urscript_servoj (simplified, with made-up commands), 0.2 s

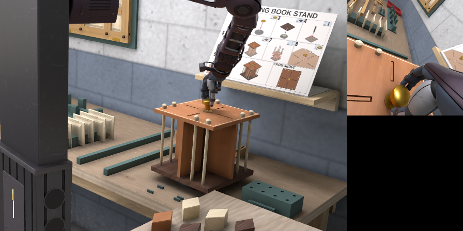R joints 81 39 -127 92 94 -12 -20, 473 -97 284, 1 -1 -100, 42 91 0, 40, tips 13 13 105, 20 66 106, 5 65 106, -8 34 55, -18 34 48. Torso joints 923. Base. Camera -729 -1256 696, 65 71 -27, 75 -66 6
servoj([1.4217, 0.6840, -2.2087, 1.6063, 1.6471, -0.2174, -0.3454])
rq_move(128)
set_thumb([0.013, 0.013, 0.105])
set_index([0.020, 0.066, 0.106])
set_middle([0.005, 0.065, 0.106])
set_ring([-0.008, 0.034, 0.055])
set_little([-0.018, 0.034, 0.048])
set_torso([0.923])
set_base([0.000, 0.000, 0.0000])

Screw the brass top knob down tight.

servoj([1.2964, 0.7143, -1.9868, 1.5234, 1.9263, -0.4328, -0.8589])
set_little([-0.017, 0.033, 0.050])
set_base([0.000, 0.000, -0.0003])
